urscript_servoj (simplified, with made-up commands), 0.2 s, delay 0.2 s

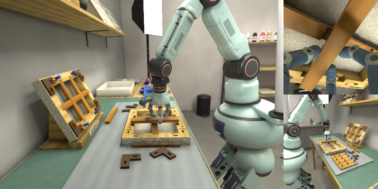R joints -22 24 119 -26 40 133, 379 93 81, 0 -26 -97, 0 -97 26, 31, tips 0 -27 146, 19 11 145, -19 11 145. Torso joints 288. Base. Camera 417 848 398, 5 -97 -26, -100 -5 -4
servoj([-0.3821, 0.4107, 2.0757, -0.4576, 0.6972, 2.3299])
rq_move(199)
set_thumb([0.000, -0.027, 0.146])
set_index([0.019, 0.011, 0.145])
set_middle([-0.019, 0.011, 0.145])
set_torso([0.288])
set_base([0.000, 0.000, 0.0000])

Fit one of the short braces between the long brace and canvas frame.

servoj([-0.3829, 0.4196, 2.0746, -0.4506, 0.6940, 2.3249])
rq_move(225)
set_thumb([0.000, -0.021, 0.144])
set_index([0.017, 0.008, 0.145])
set_middle([-0.017, 0.008, 0.145])
set_base([0.000, 0.000, -0.0001])
